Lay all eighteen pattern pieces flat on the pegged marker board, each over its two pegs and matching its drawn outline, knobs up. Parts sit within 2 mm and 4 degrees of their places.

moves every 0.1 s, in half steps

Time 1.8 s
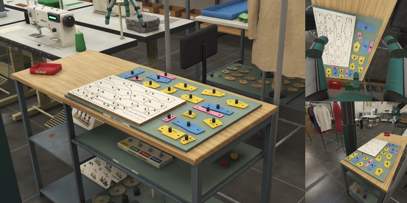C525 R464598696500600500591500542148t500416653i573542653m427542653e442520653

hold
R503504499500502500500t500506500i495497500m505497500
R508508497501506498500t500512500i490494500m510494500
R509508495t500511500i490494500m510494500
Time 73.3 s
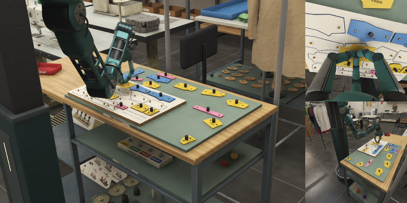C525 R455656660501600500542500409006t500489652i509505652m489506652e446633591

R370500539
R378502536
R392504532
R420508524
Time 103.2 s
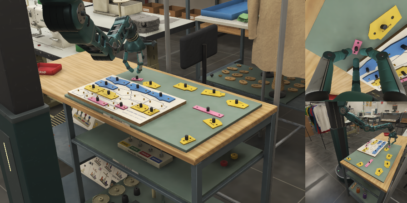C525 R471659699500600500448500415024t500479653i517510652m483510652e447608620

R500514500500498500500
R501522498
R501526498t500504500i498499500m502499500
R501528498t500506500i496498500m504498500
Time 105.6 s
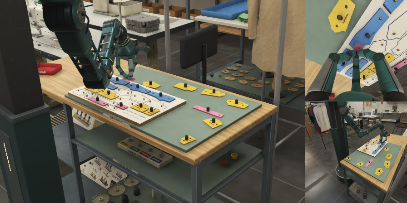C525 R463656669500600501436501423006t500490652i511506652m490506652e441628601

R464502370497520500500
R464502370497522500500
R464502372497522500500
R465502374497520500500
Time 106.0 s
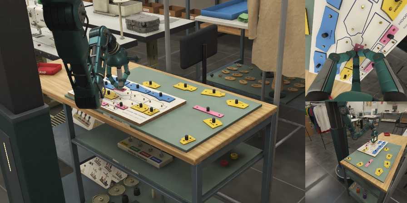C525 R455656642501600501425501434006t500490652i511506652m490506652e435639581

R468502383497518500500
R472506397499516502500
R478510421499514502500
R486512446497510500500
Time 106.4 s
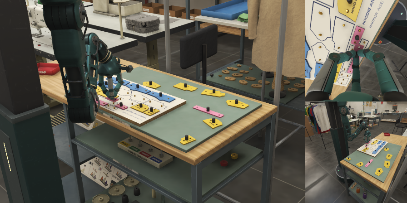C525 R450657622500600501418501443006t500490652i511506652m490506652e432643563

R490510471
R496506489497502500500
R500502497
hold
R500500500
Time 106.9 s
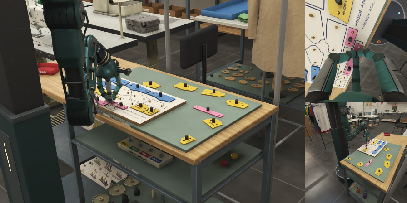C525 R449658619500600500417500444006t500490652i511506652m490506652e431644560

hold
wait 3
R500504500500500503500
R501510498
R503514500499502502500i482491489m518491489
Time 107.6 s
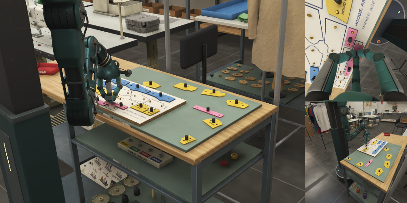C525 R449660619499600500417499444006t500490652i511506652m490506652e431644559

R502516501i482491489m518491489
R500516500i482491489m518491489
R498516499t500509495i486493492m514493492
R500514500t500503499i495498498m505498498
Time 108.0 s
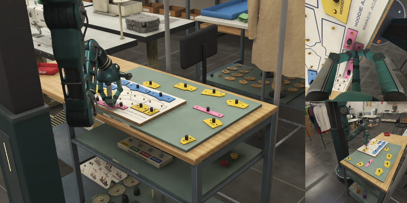C525 R449663619499600499416499445007t500490652i511506652m490506652e431644557

R500510500t500499500i501500500m499500500
Rt500499500
Rt500498500i501501500m499501500
Rt500498500i502501500m498501500
Rt500496499i503502499m496502499
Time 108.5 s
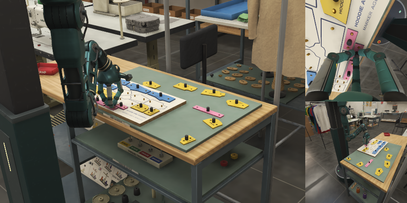C525 R449664619499600499416499445011t500487653i513508653m488507652e431644556

hold
Rt500498500i501501500m496502500
Ri499500500m497502501
R500496500m497502501
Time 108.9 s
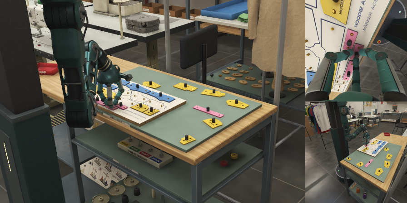C525 R449664619499600499416499445017t500484652i515509652m485508651e431644556

R500490500t500496500i502501500m494503501
R500484500
R504478501m499501501
R516478506
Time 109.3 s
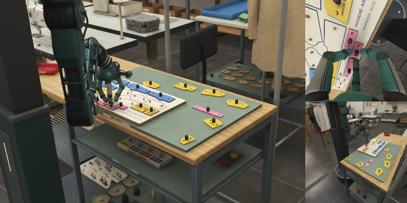C525 R450660619499600500416499445024t500480652i517510652m481511653e431644558

R536482510500502500500t500499500m502499500
R574488521501504498500
R612494532501506496500
R631496537501506496500
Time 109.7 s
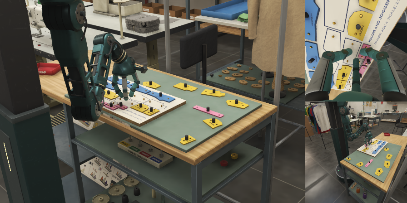C525 R468658624500600500415500448024t500480652i517510652m482510652e435643566

R637498540502506494500
R638500538504508495500
R638500538504508495500
R638500538502508494500
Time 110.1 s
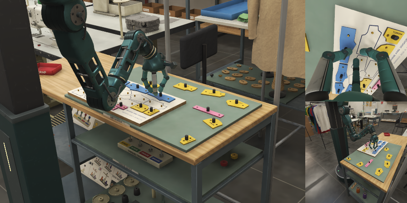C525 R497658632502600501412503453024t500480652i517510652m482510652e447639577

R637500540504508493500
R638500541504508493500
R638498541502506494500
R637498540502506494500
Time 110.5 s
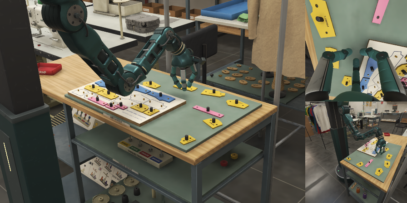C525 R527658641505600502410506457024t500480652i517510652m482510652e464629587

R632500539505508494500
R616502533505506494500
R596504529502504494500
R567506523502504494500
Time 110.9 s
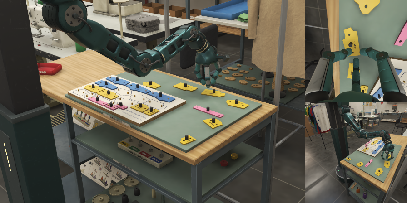C525 R551658647508600503408509461024t500480652i517510652m482510652e479615595

R541506516
R521504510
R509500505
hold
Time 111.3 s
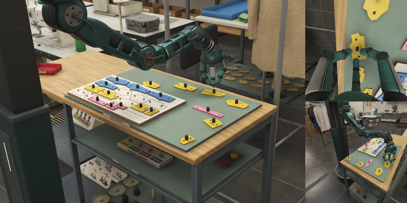C525 R555659648510599504408510462024t500480652i517510652m482510652e483609597

hold
R500502500
hold
hold
R500506500500502500500
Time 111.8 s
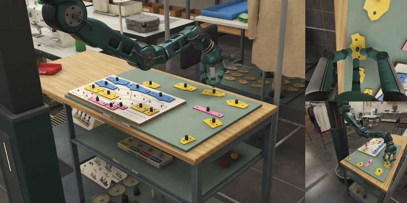C525 R555659648510599504408511462024t500480652i517510652m482510652e483609597

R501512498
R501520498
R500526497t500502500i498499500m502499500
R498528499t500505500i497498500m504498500
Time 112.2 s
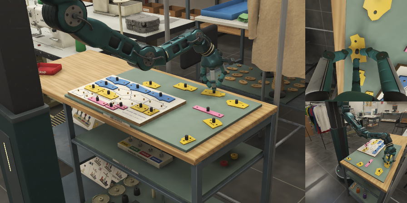C525 R555663648510599504408510463023t500480652i517510652m483510652e483610597

R500524500i496498500m504498500
R500516500t500505500i496498500m504497500
R500510500t500505500i496498500m504497500
Rt500505500i496498500m504497500
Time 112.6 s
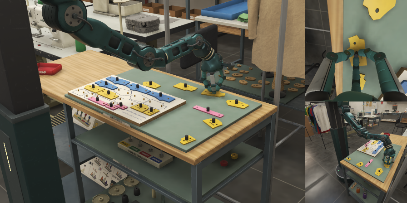C525 R555667648510599504408510463012t500486652i512507652m488507653e483610597

Rt500505500i496498500m505497500
Rt500503498i497498498m504498498
Rt500508496i490494494m510494494
Rt500513492i484491489m516491488
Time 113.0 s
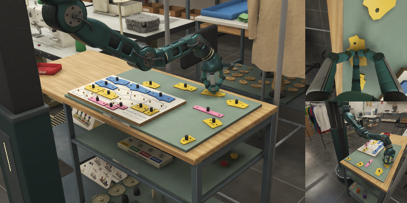C525 R555667648510599504408510463008t500488652i511506652m490506653e483610597

R500494500t500513492i483490489m517490488
R500486500m516491489
R500478500
R498476499t500512494
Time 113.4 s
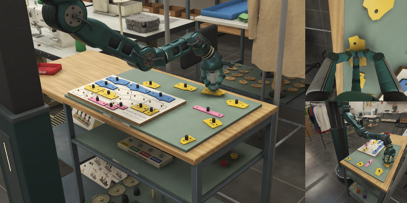C525 R555665648510599504408511463006t500489651i510506652m490506652e483610596

R496472499
R487470494500502500500
R463468485499506502500
R435468471499510502500
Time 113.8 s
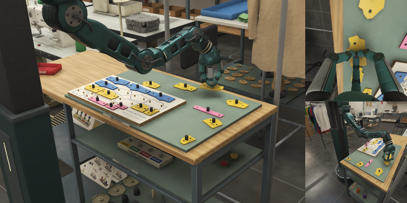C525 R552659646510599504407510465006t500489652i510506652m490506652e480613595

R410480461499512502500
R394494452499514502500
R385500447499516502500
R382502447499518502500
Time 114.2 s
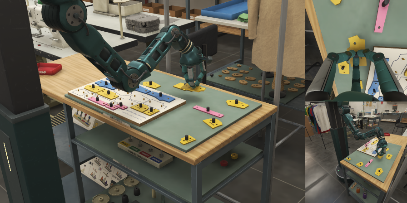C525 R530656637510599503404511474006t500489652i510506652m490506652e466628588

R381502449500518503500
R384502449499516504500
R394504452497514503500
R407506458497514503500
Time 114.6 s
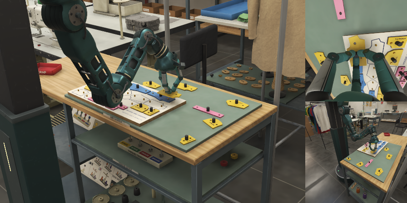C525 R506656626510600502401510486006t500489652i510506652m490506652e450637579

R428510468497512503500
R450512479499508502500
R472510490
R488506495
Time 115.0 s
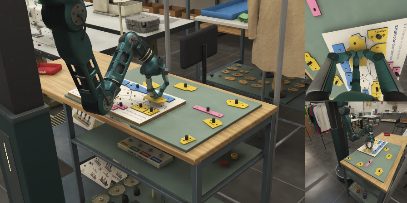C525 R494658621509600501401509492006t500489652i510506652m490506652e443641573

hold
R498500499499500502500
hold
R500500500
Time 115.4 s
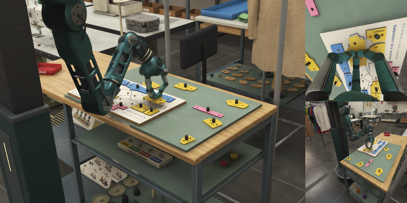C525 R494658621508600500401508492006t500489652i510506652m490506652e443641573

hold
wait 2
R500504500
R501510498500498500500
R501514498
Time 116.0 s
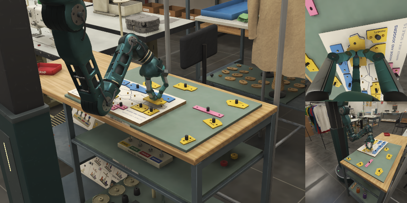C525 R494660621508600500401508491006t500489652i510506652m490506652e443641572

R501516498500498500500
R500516500
R500516500t500509496i488493493m512493493
R500512500t500503499i496497498m504498498
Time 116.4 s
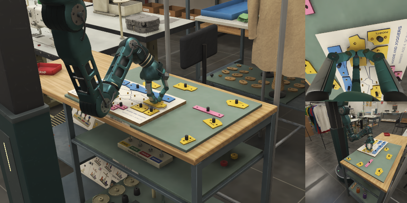C525 R494663621508600500401508490007t500489652i511506652m490506652e442641571

R500510500t500499500i501500500m499500500
hold
Rt500498500i501501500m499501500
Rt500498500i502501500m498501500
hold
Ri502501500m498501500
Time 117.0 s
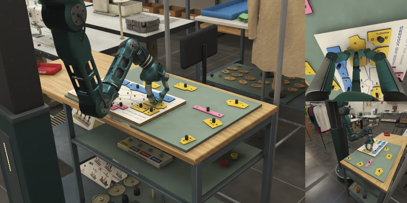C525 R494664621508600500401508490012t500486652i513507652m488507652e442641570

R500496500m498501500
R500490500t500498500i503502500m497502500
R500484500t500495500i503502500m496502500
R503480500
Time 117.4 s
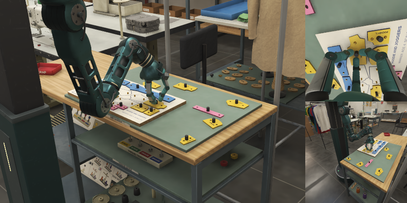C525 R494662621508600501401508491018t500483652i516509652m485509652e442641571

R516478500501504498500t500497500m498501501
R537478500503512497500
R579484499507526495500t500499500
R619490499511538493500
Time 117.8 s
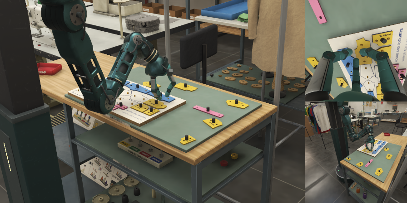C525 R503658621511599502401511501023t500480652i517510652m483510653e447639575

R640496498512544492500i501500501
R648496499513546490500
R648496499515546489500
R646496498513546488500
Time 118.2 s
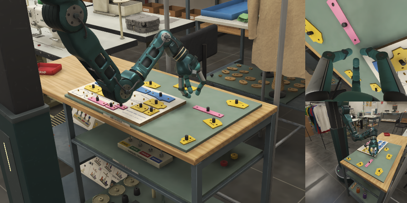C525 R534657620518598507407514534024t500480652i518510653m483510653e463632582

R645498499513546488500
R641498501512546489500
R621502500511540491500
R595506499509530492500
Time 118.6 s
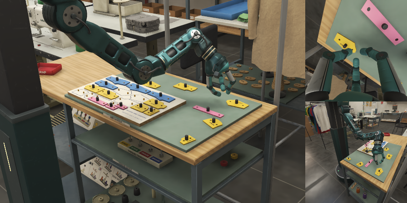C525 R563657620526596508424516563024t500480652i518510653m483510653e482617589

R562508500506520492500
R538508501505514494500
R519506503
R509502502
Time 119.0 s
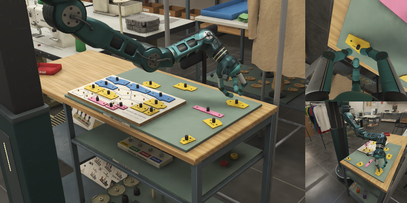C525 R573659620530595508432516572024t500480652i518510653m483510653e488609591

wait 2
R500500500
hold
R500502500
R500508500500502500500
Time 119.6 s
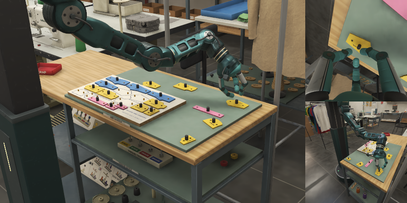C525 R573659620531595508432516571024t500480652i518510653m483510653e489608591

R500514497
R501520498
R501526498t500502500i497498500m503498500
R498526499t500505500i495497500m505497500
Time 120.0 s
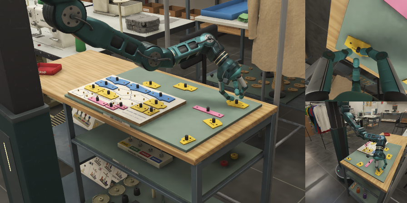C525 R573663620531595508432516572023t500480652i517510653m483510653e489608591

R498524499i495497500
R500518500t500505500i495497499m505497499
R500510500t500504500i495497499m505497499
Rt500504500i495497500m505497500
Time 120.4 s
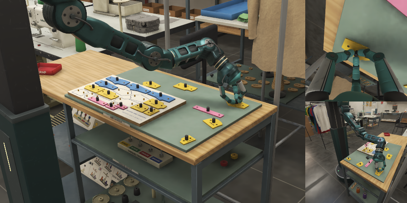C525 R573667619531595508432516572010t500486652i512507653m489507653e489608591

R500502500t500502499i497498498m503498498
Rt500507496i491495494m509495494
Rt500512493i485491490m516491489
Rt500513493i483490489m517490489
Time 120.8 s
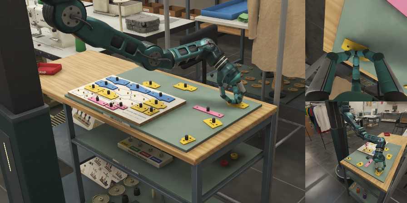C525 R573667619531595508432516572007t500487652i510506652m490506652e489608591

Ri484491490
R500496500
R500490500
R500484500
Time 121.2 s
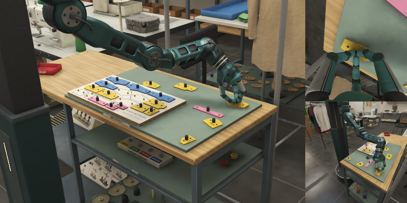C525 R573666619531595508432516572007t500488652i510505652m490506652e489608591

R500478500
R500470503
R498464509506504500500
R493458533525516495500
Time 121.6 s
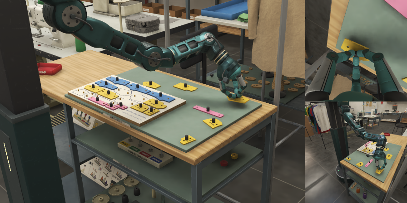C525 R573660620531595509433515573007t500488652i510505652m490506652e489608591

R483454567553534493500
R472456589573548494500
R463464590581558498500
R458476580579564506500
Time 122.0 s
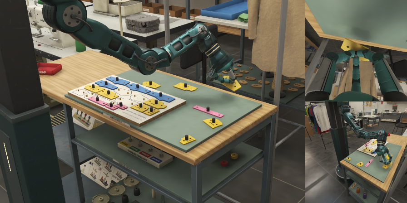C525 R568651638544581540461477589007t500488652i510505652m490506652e484613592

R455480569575568514500
R454482558571568518500
R450486550567568523500
R447488541562568529500
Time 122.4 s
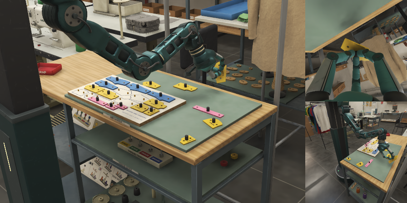C525 R558646651559561552510431571007t500488652i510505652m490506652e478617593

R445490534557566532500
R442494532551564535500
R436498529547564537500
R430502527543562542500
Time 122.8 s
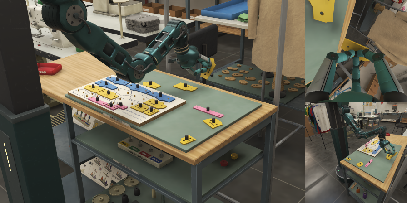C525 R546645659568559544554419525007t500488652i510505652m490506652e472620594

R421506525539560546500
R411510522533558551500
R399514520526556556500m516489489
R388516515519554561500
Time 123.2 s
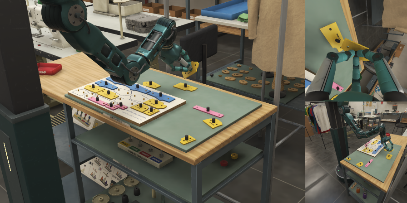C525 R526647663560574531580445477007t500488652i510505652m490506652e467623596

R376514510511550564500
R370514502503544565500
R368516495494538563500
R367516487487532562500
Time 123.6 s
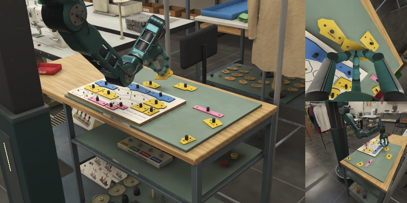C525 R497651664528594518584485447007t500488652i510505652m490506652e462625597

R368516483481528560500m516489489
R376516479478524554500m516489489
R389516477477518549500m516489489
R412516478479514540500m516489489
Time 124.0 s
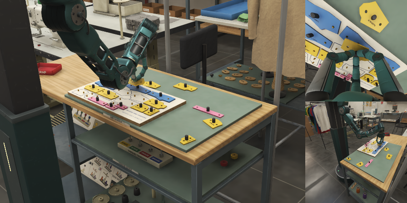C525 R469655660491600502575508434007t500488652i510505652m490506652e457627596

R436518483483510530500m516489489
R461516488487506518500m516489489
R480510493495502509500m516489489
R493506496499500504500m516489489
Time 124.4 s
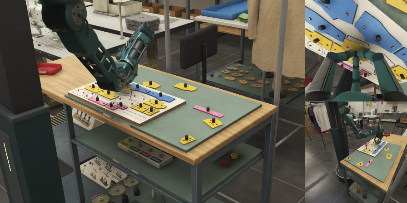C525 R459658657476597493570513429007t500488652i510506652m490506652e455629595

Rm516489489
Ri485492491m516489489
Rm516489489
Rm516489489
Rm516489489
Rm516489489
Rm516489489
Rm516489489
Rm516489489
Rm516489489
R500502500m516489489
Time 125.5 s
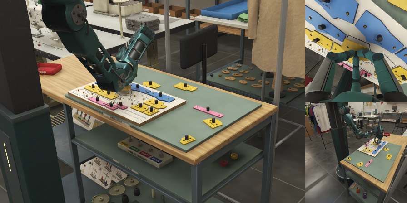C525 R459658656475597493570513429007t500488652i510506652m490506652e455629595

R500506500501502498500m516488489
R501512498m516488489
R501514498503500500500m516488489
R500516500m516488489
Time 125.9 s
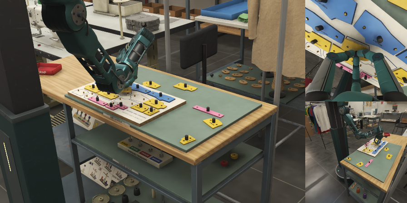C525 R459661656475597495569514429007t500488652i510506652m490506652e455630593

R500516500m516488489
R500514500t500506497i492496496m508494495
R500512500t500499500i499500500m501500500
R500508500i501500500m499500500
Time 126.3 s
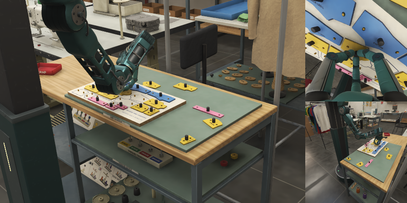C525 R459663656475597495569514429009t500486652i510506652m489506652e454630593

Rt500499500i501501500m499501500
Rt500498499i502501499m499501499
Rt500498500
Rm499501500
R500496500t500501500
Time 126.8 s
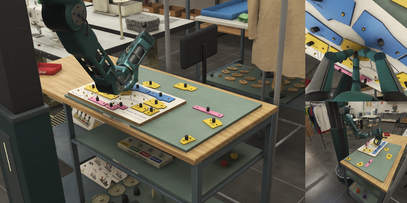C525 R459664656475597495569514429014t500484652i512507651m487507652e454630592

R500492500t500501500i502501500m499501500
R500486500t500496500i505503501m496502500
R500480500
R506478505498506499500m496502501
